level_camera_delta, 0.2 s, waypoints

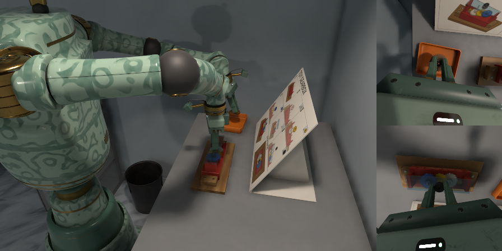R 59 526 762, -1 100 0, -4 0 100, 23. L 170 542 1035, 34 93 -13, -40 1 -92, 12. Base. Camera 623, -3 51 86, 100 6 0

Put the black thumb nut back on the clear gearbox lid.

R501504500500464500522 L500500500500500500488 B500500500
